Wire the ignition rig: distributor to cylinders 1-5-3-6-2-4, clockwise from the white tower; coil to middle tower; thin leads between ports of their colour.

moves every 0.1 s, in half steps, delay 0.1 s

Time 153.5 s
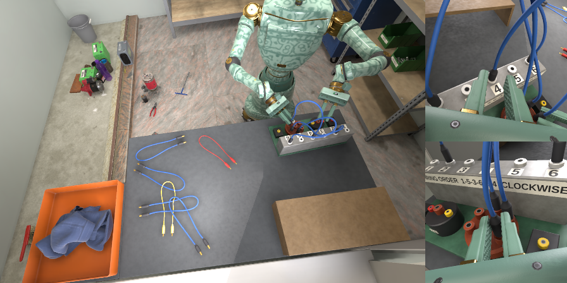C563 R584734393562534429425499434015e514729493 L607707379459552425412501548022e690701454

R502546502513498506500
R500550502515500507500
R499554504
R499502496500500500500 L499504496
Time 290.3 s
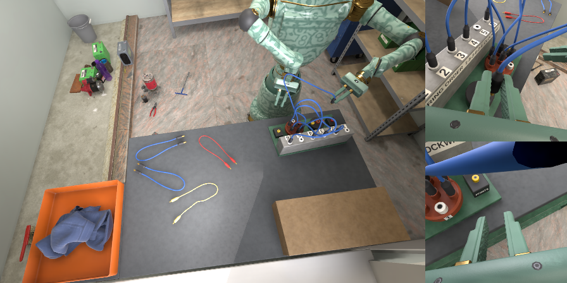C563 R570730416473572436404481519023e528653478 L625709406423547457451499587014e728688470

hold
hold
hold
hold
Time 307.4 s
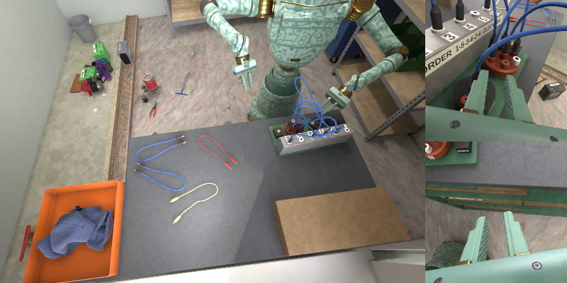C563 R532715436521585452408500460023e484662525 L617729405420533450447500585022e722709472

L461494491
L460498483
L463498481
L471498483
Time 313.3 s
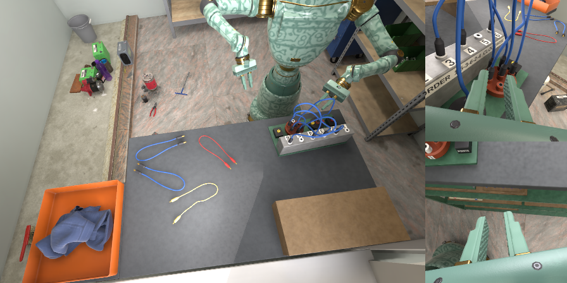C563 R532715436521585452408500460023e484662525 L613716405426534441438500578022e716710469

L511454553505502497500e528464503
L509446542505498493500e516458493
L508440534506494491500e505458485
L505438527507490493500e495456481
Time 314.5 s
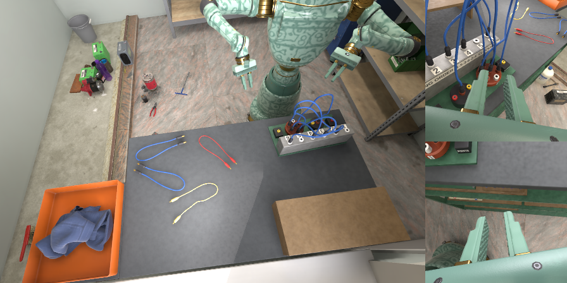C563 R532715436521585452408500460023e484662525 L617690421439547436428500569022e719690464

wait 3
B501499500
B502498499
B504496498
B506494497
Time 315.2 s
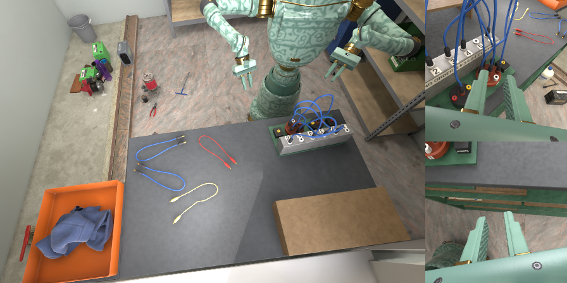C563 R531715436521585452408500460023e483662525 L617690421439547436428500569022e718690463

B507492496
B508491495
L500498502 B510490495
B512488494
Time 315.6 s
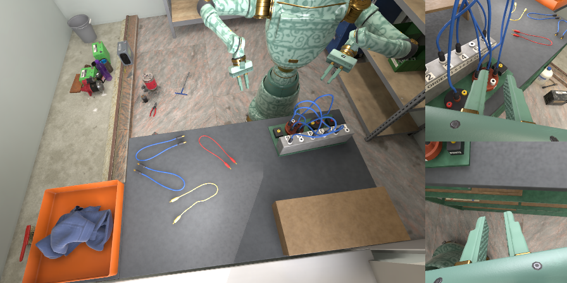C563 R526715434521585451408500461023e479662524 L611690419438547437429500570022e713690459

B514486493
B515485492
B516484492
B517482491
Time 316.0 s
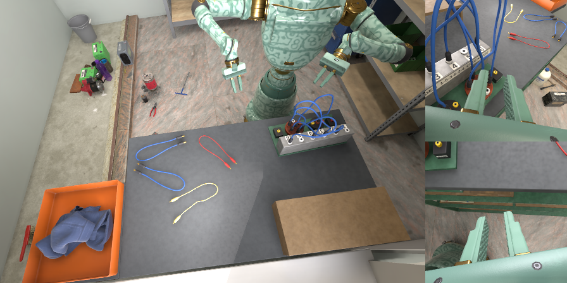C563 R517715431520585451407500463023e472662522 L602690414437547438430500572022e705690453

B518480490
B520479490
B521478489
B522477489
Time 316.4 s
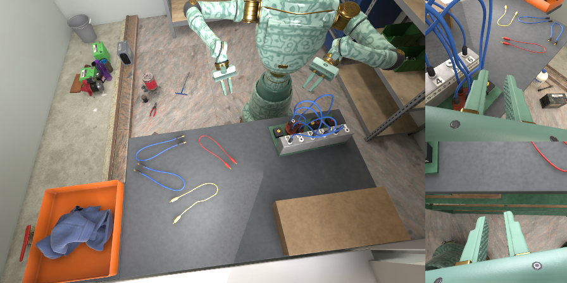C563 R504715428518585450406500466023e461662520 L588690408435547440432500574022e692690443

B523476488
B524476488
B524475487
B525473487
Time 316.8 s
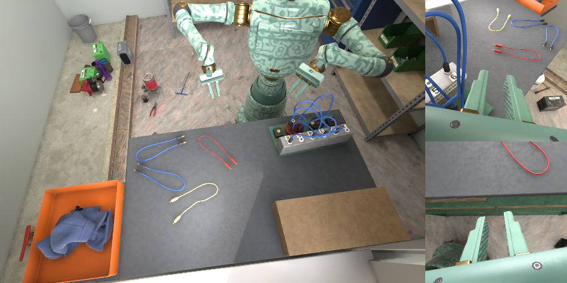C563 R485715423516585450405500470023e445662516 L569690400433547443436500576022e671690429

B526472486
B527472486
B527472486
B527471486
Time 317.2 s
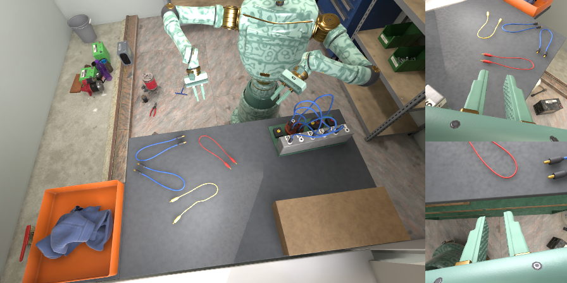C563 R468715420514585449404500473023e433662515 L550690393431547446438500579022e657690421

B528471485
B528471485
B528471486
B528470486
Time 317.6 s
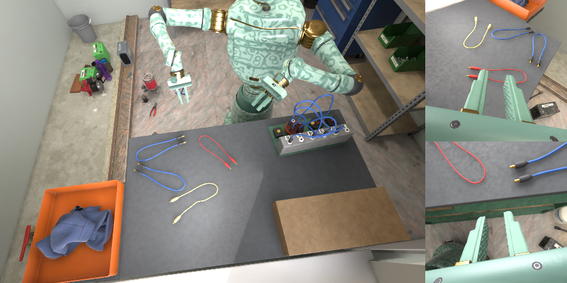C563 R447715416512585449402500478023e417662513 L529690386428547449442500582022e636690409

B528470485
B528471485
B528471486
B527472486
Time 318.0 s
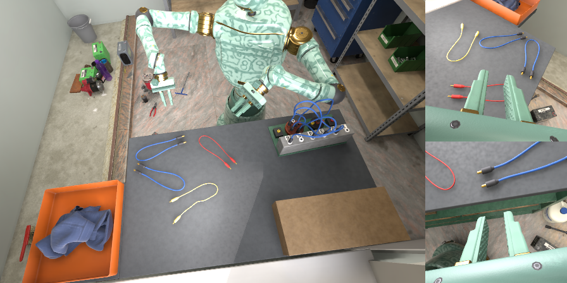C563 R426715414510585448402500482023e400662512 L506690380426547452446500584022e615690398

B527472486
B526472486
B526473486
B525474487
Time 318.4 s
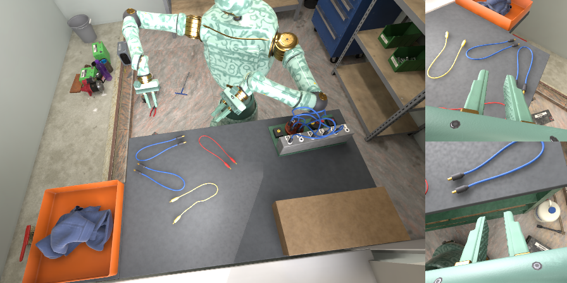C563 R406715412507585448401500486023e384662512 L485690375424547455450500586022e594690388

B524475488
B523475488
B523476488
B522478489
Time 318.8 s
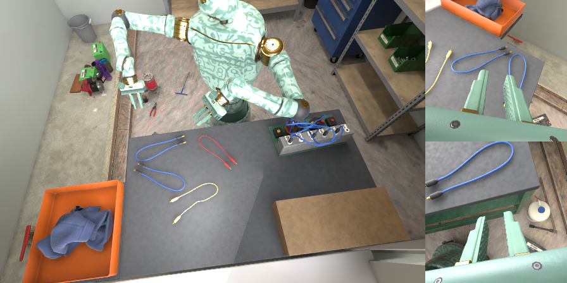C563 R388715412505585448400500490023e370662512 L465690372422547458453500588022e574690380

B520479489
B519480490
B518481491
B517483491
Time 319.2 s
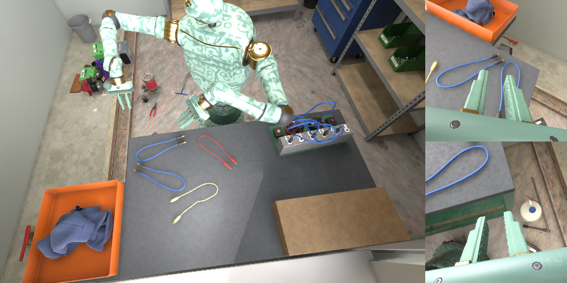C563 R373715412504585447400500494023e358662513 L448690369421547461456500590022e558690374

B515484492
B514485493
B513487493
B511489494
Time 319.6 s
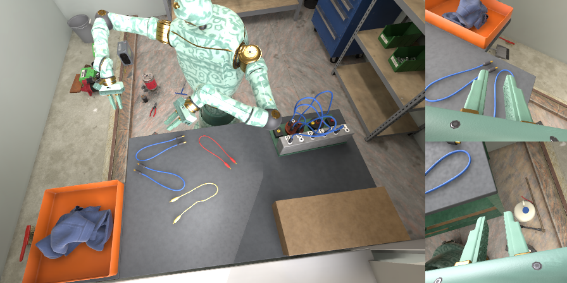C563 R361715413502585447400500496023e349662513 L435690368420547463458500591022e545690370

B509490495
B508492496
B507493497
B505495497
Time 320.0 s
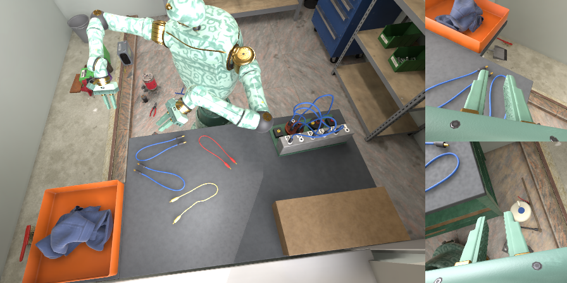C563 R354715413501585447400500498023e343662514 L427690367419547464460500592022e537690368

B503497498
hold
hold
hold
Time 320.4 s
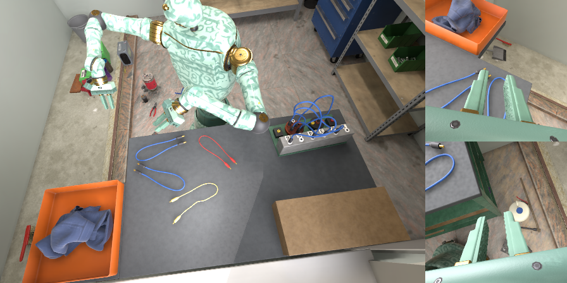C563 R351715413501585447400500498023e341662514 L424690367419547465460500592022e534690367

hold
R502500500502500500509 L500500500500500498509
R516498501506504499500 L503500492504502490500
R535498500512510500500 L505500481509502481500
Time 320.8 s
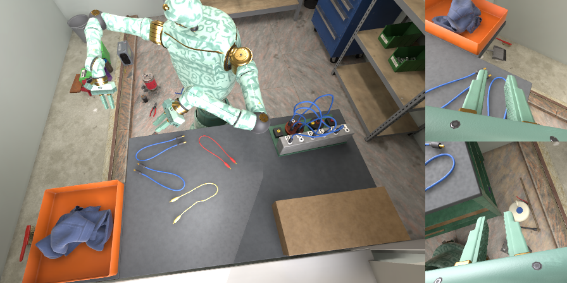C563 R351715413501585448400500498031e341662514 L425690367419548465460500592031e534689367

R553500497522516500500 L509500471514504468500
R568500494529522499500 L512502466517506458500
R581500492531526495500 L513504462518508452500
R589502489534528494500 L513504460519508450500
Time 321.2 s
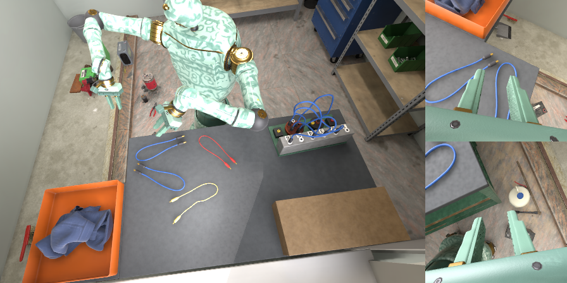C563 R362716413496592462401500510032e343654502 L426690361432568473463500593031e530681366

R594504486534530492500e543454390 L515506462519510449500
R598506483534532490500 L516508464517510448500
R601508479533534487500 L516512464515510448500
R604512475531536485500 L516516466513510447500
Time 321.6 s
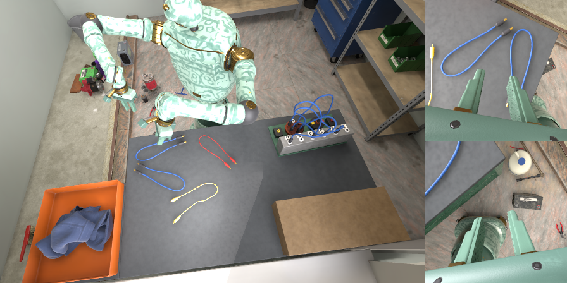C563 R383717410496599488406500534032e352645479 L429692353462592489471500596031e518666366

R604516471529538483500 L518520469511512447500
R605518467525540482500 L521526471511514449500
R604524461521544481500 L523534474508514455500
R603532459520546481500 L524544476505514458500
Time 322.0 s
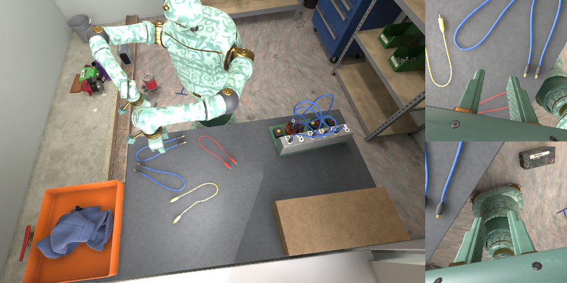C563 R406720403507599511420500560032e364648457 L433697346501600501480499598031e499656372

R597542458515548482500 L526556480504514464500
R591554457509550485500 L525570484503516470500
R576566460504550489500 L524590490500516478500
R559572466501544492500 L521602494498514486500
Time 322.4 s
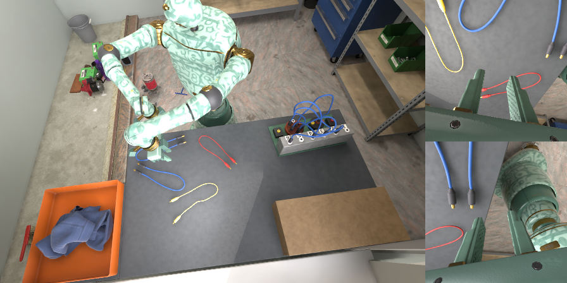C563 R428729394525595517446499584032e374660443 L438709341528596503490499600031e485659376

R536566478499532496500 L515592495499510494500
R516556489496518497500 L507576497
R505542497496508499500 L502554500
R500528498 L502536502
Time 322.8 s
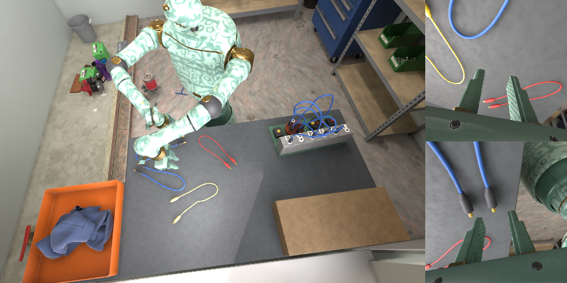C563 R438744389532594512469499595032e377671438 L441730340534594501498500600031e485670374

R500514500 L502518502
hold
R498498502500500500500 L500498500500502500500
hold
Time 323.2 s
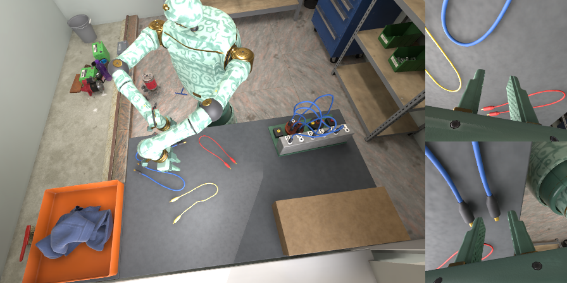C563 R438748389533594510470500595032e377674438 L441735340534594501498500600031e486673374

hold
R500500500
R500504500 L500498502
R498508500500502500500
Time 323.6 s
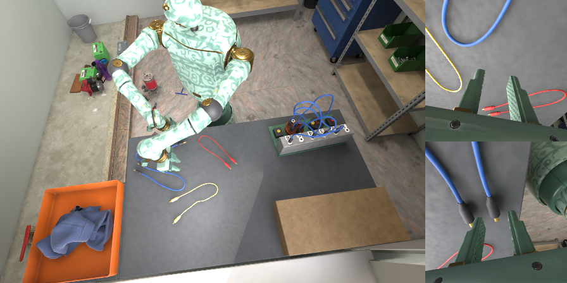C563 R437748389533594510470500595032e377674438 L441735340534594500499500600031e486673374

R498508498
R498508498
R498510500
R498510500
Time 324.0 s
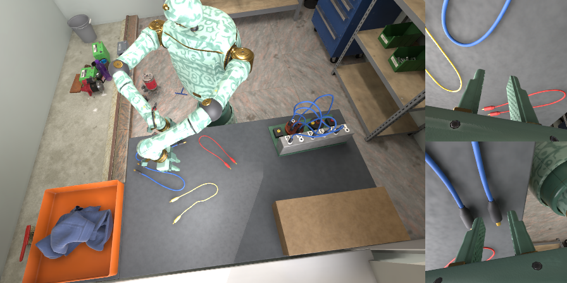C563 R437750388533594510471500596032e378675438 L441735340534594500499500600031e485673374

R498510500500502500500
R498510500
R500508502
R500508502
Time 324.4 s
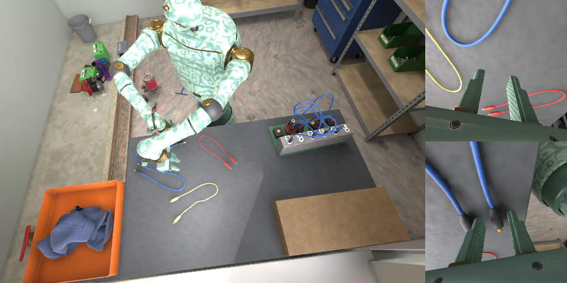C563 R437752388533594510472500596032e378677438 L441735340534594500499500600031e485673374

R500510500
R500510500
R502510500
R502508500
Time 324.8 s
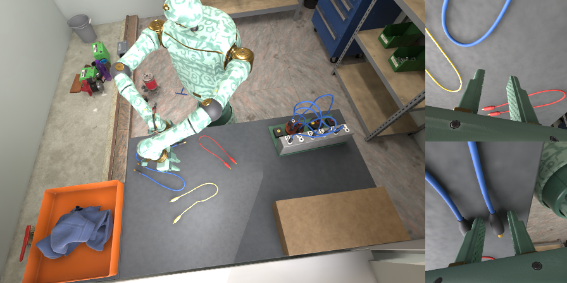C563 R436755388533594510472500596032e378678438 L441735340534594500499500600031e485673374

R500498502
hold
hold
hold
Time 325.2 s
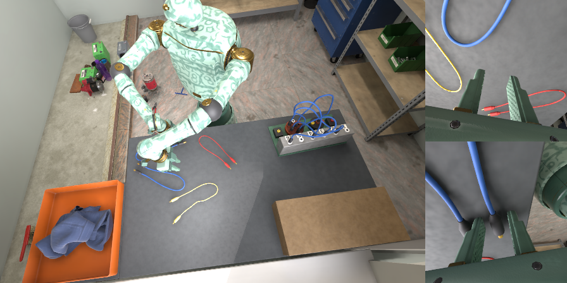C563 R436755388533594510472500596032e378678438 L441735340534594501499500600031e485673374

R502500500
R502500500
R502498500500500500469
hold
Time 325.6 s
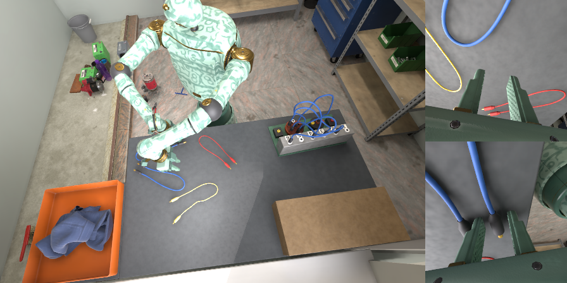C563 R436755388533594510472500596032e378678438 L441735340534594500499500600031e485673374

hold
R500500502
R500496502
R494478509
R490458521498498500500 L501498504
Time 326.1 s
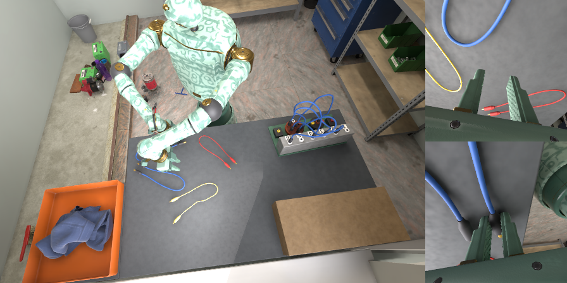C563 R437754388533594510472500596015e378678438 L441735340534594500499500600031e485673374

R480446545500492500500 L500498522500498500500
R468440568500488500500 L498500544500494500500
R457442586500486500500 L497504575500488500500
R450448599502484500500 L497510601500484500500
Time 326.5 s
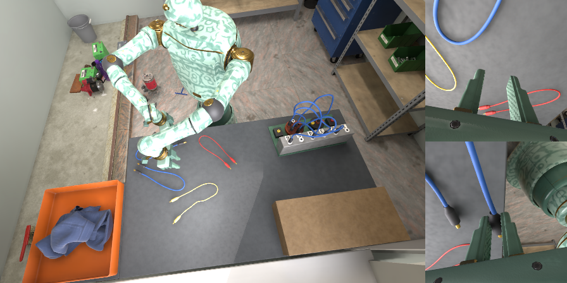C563 R432744397532594510467501594015e369669444 L441735344534594501497500600031e488672373

R449462605502482498500 L497520613500484500500
R452474601502482498500 L496528615502484500500
R467488571502488500500 L497534599502484500500
R484496536 L499540575502488500500
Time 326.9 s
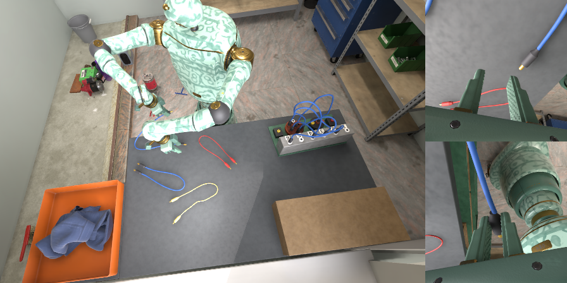C563 R421735418531594514456502590015e355662461 L440739368534594504485501599031e493674370

R494500511 L500540547502492500500
R500500502502498500500 L499532526
L500516512
hold
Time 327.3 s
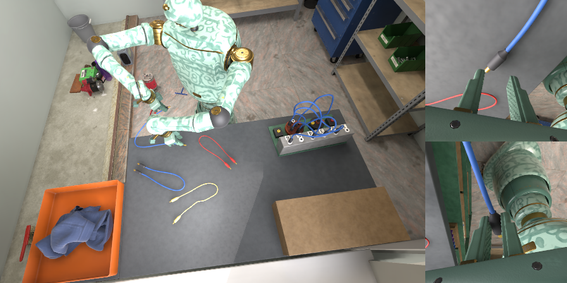C563 R419735423530594516453500589015e353661464 L440747379533594507479500598031e493681370

L500500500
L500500500
hold
R500498502
L500498498500502500506
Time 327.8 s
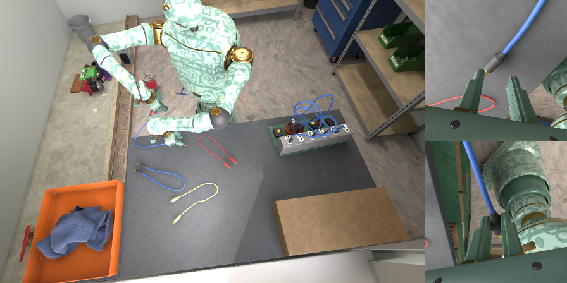C563 R419735423530594516453500588015e353661464 L440748379533594507479500598031e493682370

L497500495500508500500
L495502493500512500500
L495506493500512500500
L497508495500510500500
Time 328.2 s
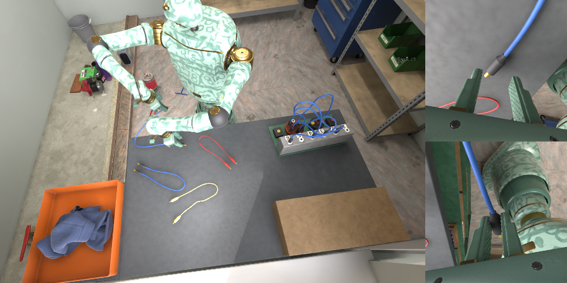C563 R418735423530594516453500588015e353661464 L439748378534594505485500599037e492681371

L496508497500508500500
L498508498500506500500
L498510498500504500500
L500510498500502500500
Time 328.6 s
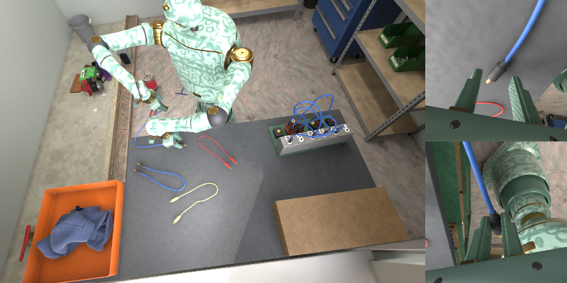C563 R418735423530594516453500588015e353661464 L439750377534594504491500600037e490682371

L500510500500502500500
L500510500
L500510500e502514500
L500510502
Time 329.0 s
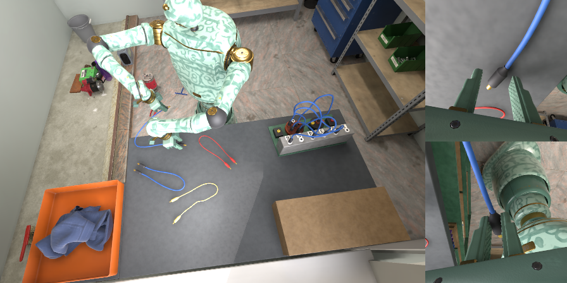C563 R419735423530594516453500588015e353661464 L438753377534594503492500600037e490683372

L502510502
L502508500
L502510500
L500510502
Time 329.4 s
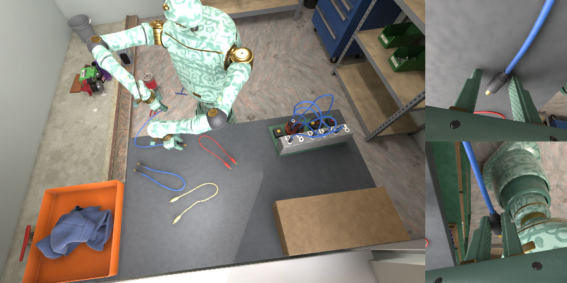C563 R419735423530594516453500588015e353661464 L438755377534594503492500600037e490685372

L500498500
hold
hold
hold
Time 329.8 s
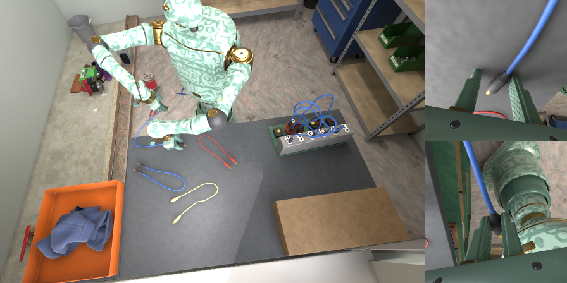C563 R418735423531594516453500588015e353661464 L438755377534594503492500600037e490685372

hold
hold
L500500502500500500463
hold
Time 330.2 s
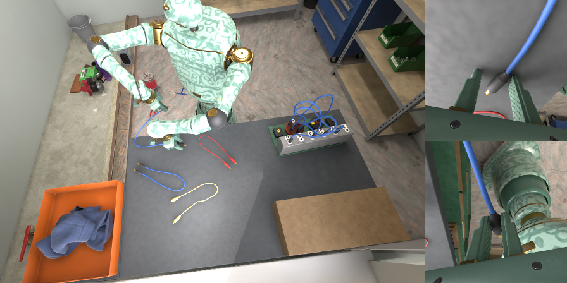C563 R418735423530594516453500588015e353661464 L438755377534594503492500600035e490685372

hold
hold
R500492500 L500490500
R500476500 L500470500
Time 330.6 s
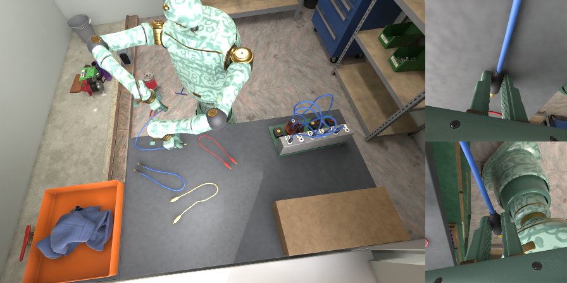C563 R419735423530594516453500588015e353661464 L438755377534594503492500600014e490685372

R498458502500496502500 L500446500500502502500
R491440503497482506500 L496422501499502506500
R484428499494468509500 L491406503498502512500
R476424498490456512500 L490400500499504516500
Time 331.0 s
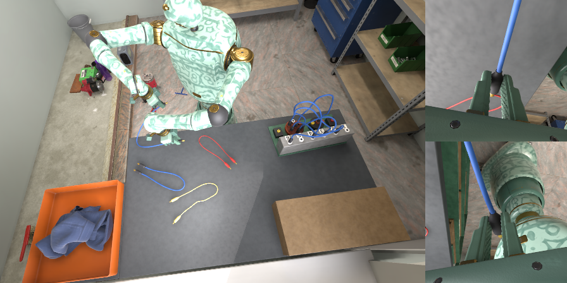C563 R417724423526595516445501584015e354656465 L437741377531595502493500600014e491678371

R472424497487450516500 L490400500501504518500
R470430497485448516500 L487406502501504520500
R468436497483446513500 L485416504498506522500
R466440498480446513500 L483422503498506522500e523476498
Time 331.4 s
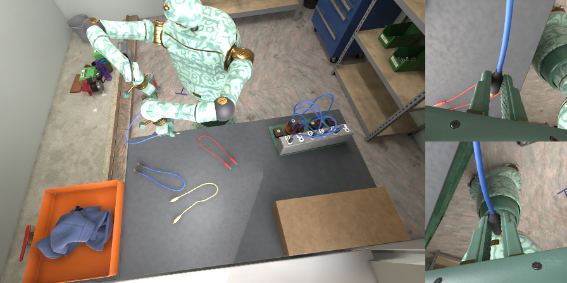C563 R411708422510599513418501557015e357644468 L435720377516599501497500600014e497666370

R466444498478446510500 L484426501500506522500
R464448496478448508500 L483432503500506524500
R462450495477448506500 L483436503500504524500
R460452495475448504500 L483438503502504525500
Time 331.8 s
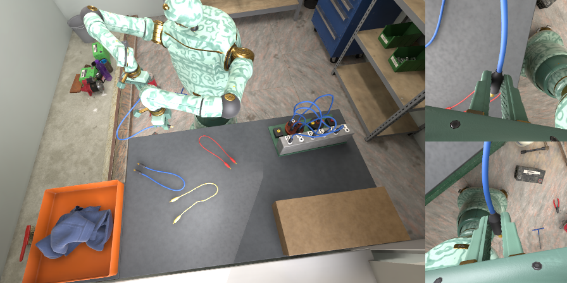C563 R403696421500600498402501520015e357636477 L431704378498600500501500600014e503661369

R458454495473448501500 L481440503501504527500
R457456492472450499500 L479442504501506529500
R455460492472450495500 L479446504501506529500
R453462492471450493500 L479450504501504529500
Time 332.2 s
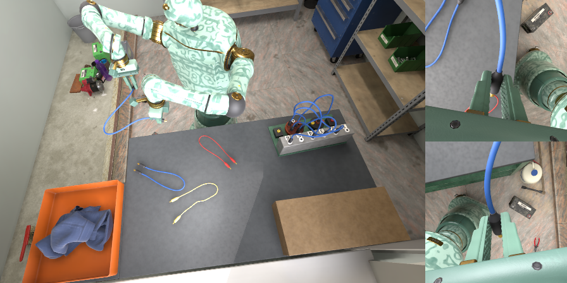C563 R393686420505598478402501480015e352638491 L427691378478598501505500600014e507660369

R449464491471452491500 L477452506501504531500
R447466491472452487500 L474454508502504533500
R445468490471454483500 L474458510504506535500
R439472487469456478500 L472462509504506537500
